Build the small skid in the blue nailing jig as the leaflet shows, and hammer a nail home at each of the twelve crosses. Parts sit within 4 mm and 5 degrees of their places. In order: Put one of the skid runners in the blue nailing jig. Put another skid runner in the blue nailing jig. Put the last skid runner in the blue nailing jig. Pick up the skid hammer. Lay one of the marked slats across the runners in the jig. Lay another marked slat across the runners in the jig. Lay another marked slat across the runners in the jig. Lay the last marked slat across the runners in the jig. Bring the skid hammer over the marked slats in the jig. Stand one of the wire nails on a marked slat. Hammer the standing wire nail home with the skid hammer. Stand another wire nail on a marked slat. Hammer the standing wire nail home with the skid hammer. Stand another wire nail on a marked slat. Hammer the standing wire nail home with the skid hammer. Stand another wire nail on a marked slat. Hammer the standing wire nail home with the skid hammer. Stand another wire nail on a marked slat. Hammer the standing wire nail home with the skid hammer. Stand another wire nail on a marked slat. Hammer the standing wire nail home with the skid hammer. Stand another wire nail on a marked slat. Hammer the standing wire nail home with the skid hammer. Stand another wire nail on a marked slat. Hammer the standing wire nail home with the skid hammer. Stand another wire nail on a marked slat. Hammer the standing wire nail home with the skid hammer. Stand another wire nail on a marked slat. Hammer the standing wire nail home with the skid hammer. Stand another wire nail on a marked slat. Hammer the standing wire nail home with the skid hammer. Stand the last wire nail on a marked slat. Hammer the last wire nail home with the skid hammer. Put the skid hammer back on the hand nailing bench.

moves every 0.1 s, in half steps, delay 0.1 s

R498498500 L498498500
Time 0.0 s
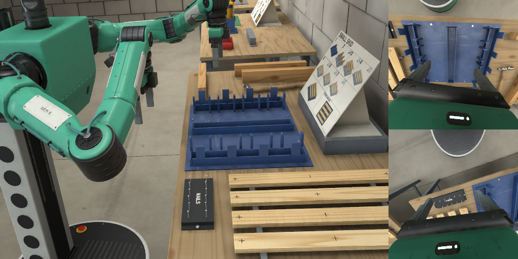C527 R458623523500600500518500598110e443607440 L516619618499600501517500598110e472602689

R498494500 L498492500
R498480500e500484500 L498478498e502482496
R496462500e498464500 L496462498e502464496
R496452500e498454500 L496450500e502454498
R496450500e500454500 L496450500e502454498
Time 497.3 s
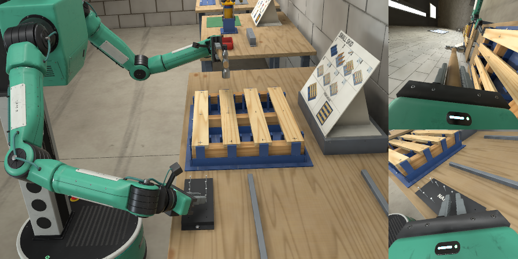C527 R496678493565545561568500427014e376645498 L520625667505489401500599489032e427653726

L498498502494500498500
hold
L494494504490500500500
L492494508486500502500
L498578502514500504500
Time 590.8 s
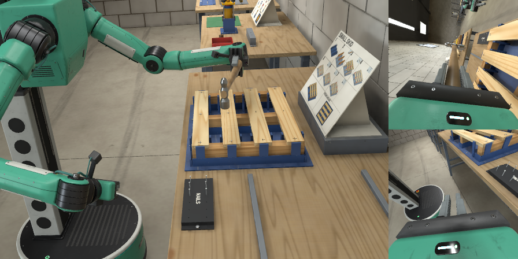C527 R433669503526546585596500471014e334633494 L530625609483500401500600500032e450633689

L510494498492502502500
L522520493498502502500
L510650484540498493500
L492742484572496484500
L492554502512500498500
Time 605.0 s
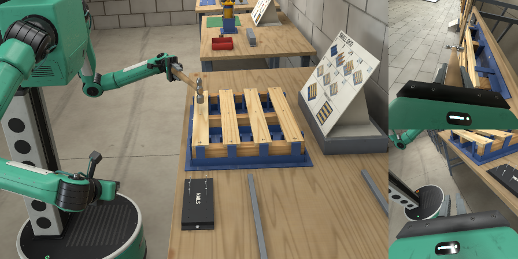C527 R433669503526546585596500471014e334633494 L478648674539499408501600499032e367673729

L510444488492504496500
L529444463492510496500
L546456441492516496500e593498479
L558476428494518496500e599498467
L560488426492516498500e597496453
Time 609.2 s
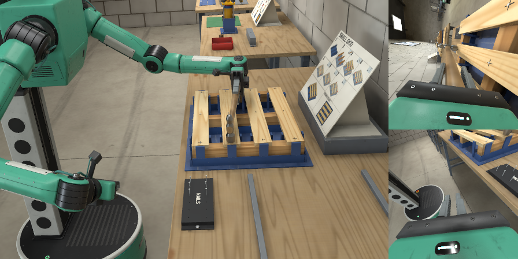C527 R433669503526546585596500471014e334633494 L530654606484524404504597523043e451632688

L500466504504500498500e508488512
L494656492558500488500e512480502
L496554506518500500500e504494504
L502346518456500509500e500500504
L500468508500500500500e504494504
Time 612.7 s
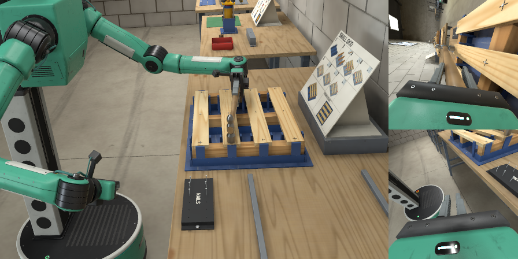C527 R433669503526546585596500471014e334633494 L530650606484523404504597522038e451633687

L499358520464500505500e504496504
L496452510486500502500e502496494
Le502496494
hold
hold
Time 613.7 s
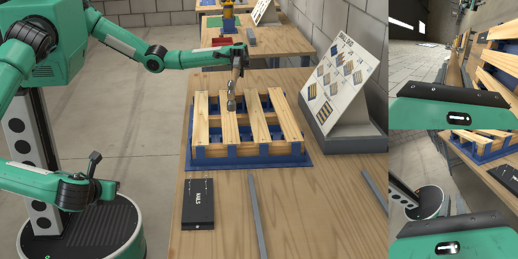C527 R433669503526546585596500471014e334633494 L531626608483501401499600501032e451632689

L495336524444500508500
L493230544408500515500
L491416526458500503500
L492712484538500495500
L499860466590498488500e497512532
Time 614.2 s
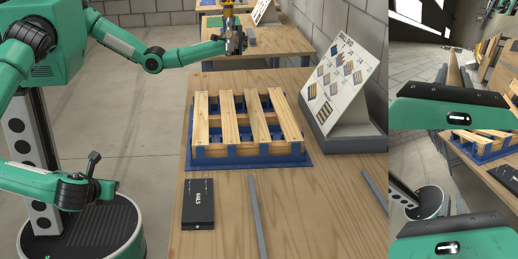C527 R432669503526545585596500471014e334633494 L530606612484476404497597476032e450632685

L495820478592500485500e508490514
L492558504514500498500e504498502
L493316520442502512500e496506496
L499306524450500507500e504500498
L496412514476500503500e504494492
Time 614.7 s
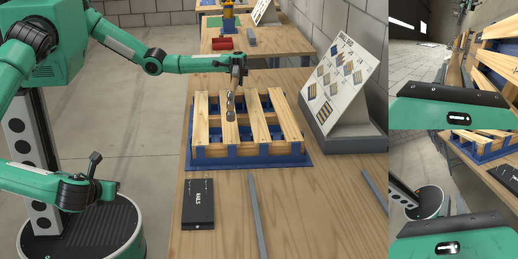C527 R433669503526546585596500471014e334633494 L530627610483494402499600494032e449635689

L496494504494500502500e502498494
Le504496494
hold
hold
L496500500500500502500
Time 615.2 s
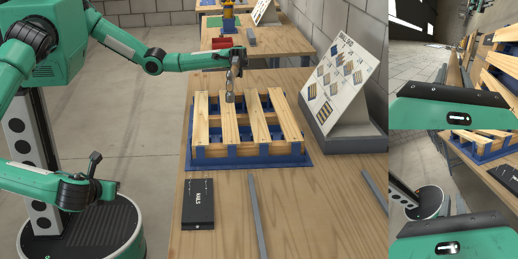C527 R433669503526546585596500471014e334633494 L530624610484492402498600492032e449635689

L498532496516500500500
L500658486554500493500
L498742484572500488500
L496550498510500500500
L496346514456500509500
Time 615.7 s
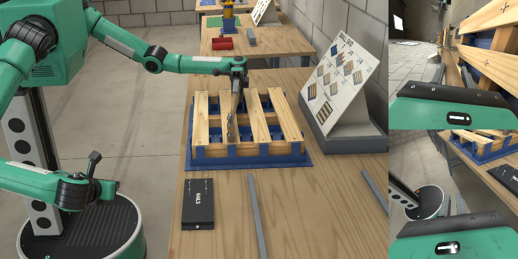C527 R433669503526546585596500471014e334633494 L530654607484523404503597523044e451633688

L500464508500500500500
L496656492554500491500e512482500
L496552500514500500500e504496508
L502342516454500507500e500500506
L500464508498500500500e504494504
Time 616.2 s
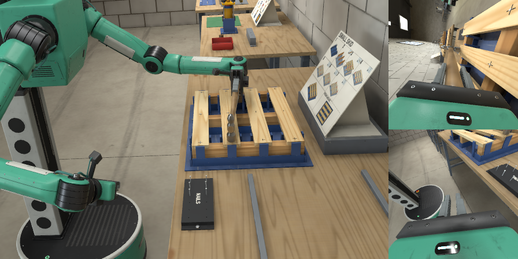C527 R433669503526546585596500471014e334633494 L531644608484513402500599513034e450633689

L494654494554500489500
L494554502514500500500
L500344516454500509500
L500468506506500500500
L496656492562500488500
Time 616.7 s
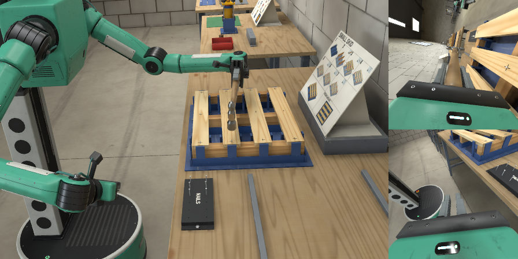C527 R433669503526546585596500471014e334633494 L531635609484507402499600507033e450634689

L496550502518500500500e504494502
L500320518448502509500e502496506
L501312522448502507500
L496412512
L494492504
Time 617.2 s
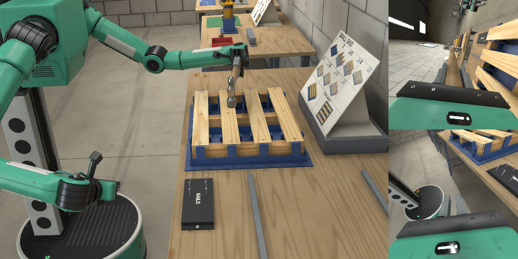C527 R433669503526546585596500471014e334633494 L531625610483499401498600500032e451633689

hold
hold
L492494502492500498500
L488518500498500496500
L490652486540498491500
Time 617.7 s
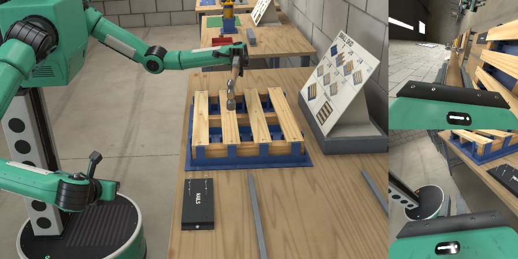C527 R433669503526546585596500471014e334633494 L530626610483501401500600501032e451633689

L496742484570500488500
L498552500512500500500e504494498
L498348516458500509500e500500508
L500464508502500500500e506492508
L498656492556500490500e510482492
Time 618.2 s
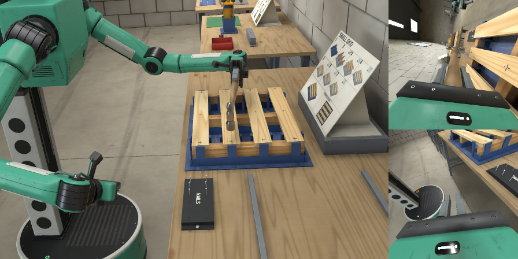C527 R433669503526546585596500471014e334633494 L530635608483508402502600508033e450635689

L498552502516498500500e502498498
L500346514454500507500e498502502
L500466508498500500500
L498654492554500491500
L496550502514500500500
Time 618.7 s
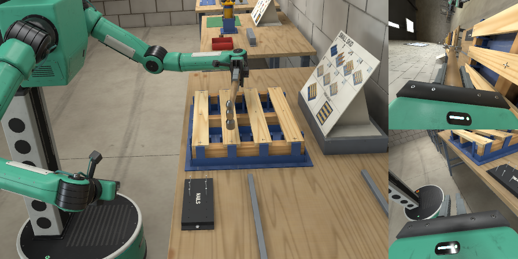C527 R433669503526546585596500471014e334633494 L530646608484520403503598520033e450633689

L500318516446500509500
L499314520450500509500e502498506
L494408512e506492502
hold
hold
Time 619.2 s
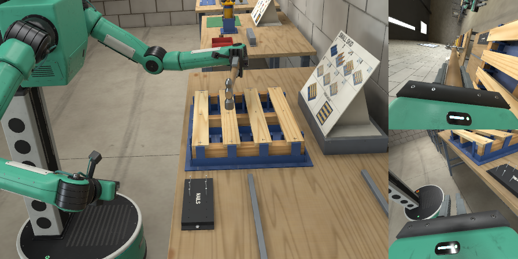C527 R433669503526546585596500471014e334633494 L530626610483500401499600500032e450634689

L500652486544500491500
L498756482576500486500
L498568500518500498500
L500348516462500509500e500500510
L500468508504500500500
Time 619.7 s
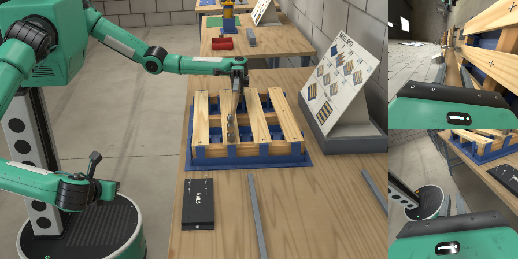C527 R433669503526546585596500471014e334633494 L531644608483513402502599513034e450633687

L494658492556500489500
L496556500516498500500
L500318516446500509500e500502504
L499314522450500509500
L496408514476500503500
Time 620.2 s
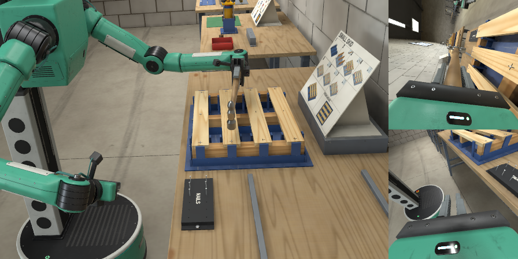C527 R434670503526546585596500471014e334633494 L531630609484503401500600503032e450633688

L496492506
hold
L496496506
L485498524494498500500
L473498551492494500500
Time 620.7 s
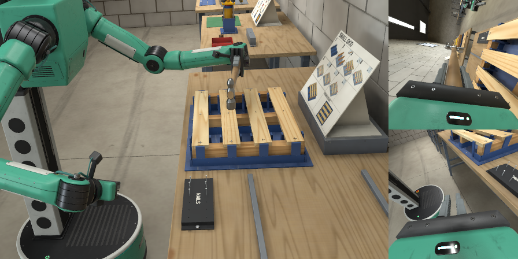C527 R433669503526546585596500471014e334633494 L531626610484501401499600501032e451633689

L464500575490490500500
L456502591490488500500
L453504595490488500500
L455502595490486498500
L455502595490486498500
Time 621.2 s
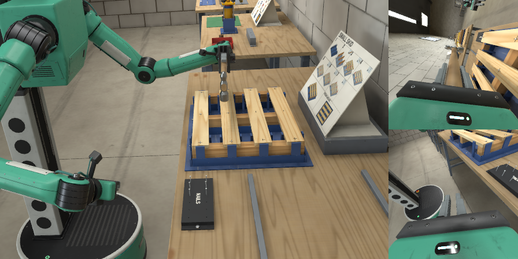C527 R433669503526546585596500471014e334633494 L521627632495498400500600498032e437650703

L455502597490488500500
L455502597490488500500
L455504595492488498500
L455504595492486498500
L455502595490486500500
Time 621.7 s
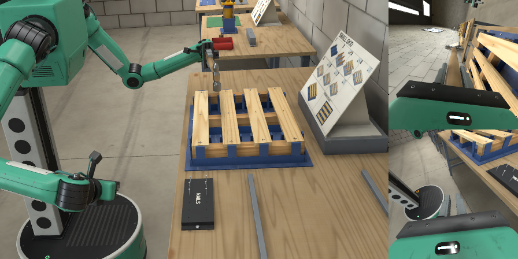C527 R433669503526546585596500471014e334633494 L509629657507496400501600496032e419661719

L455502595490488500500
L455502597490488498500
L457504597492486498500
L457504597492486498500
L455504597490486498500
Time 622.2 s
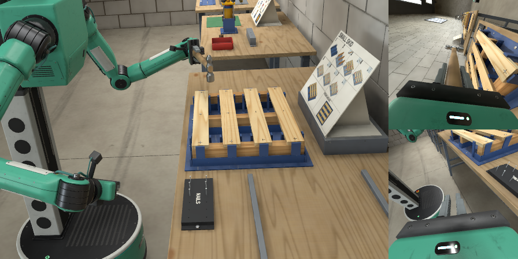C527 R433669503526546585596500471014e334633494 L497631683520493402502600493032e400666732

L455504597490486498500
L457504597492486498500
L457504597492486496500
L457506597490486496500
L457504593492488498500
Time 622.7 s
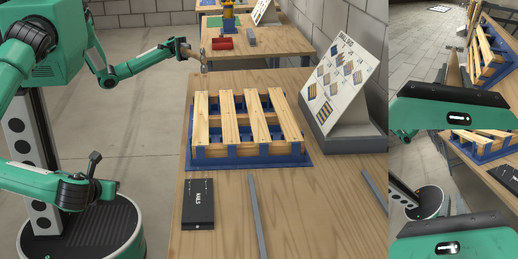C527 R433669503526546585596500471014e334633494 L485633709533489406504599490032e382667740

L464502577492490498500
L476500557492492498500
L487500530
hold
L500496502494498496500
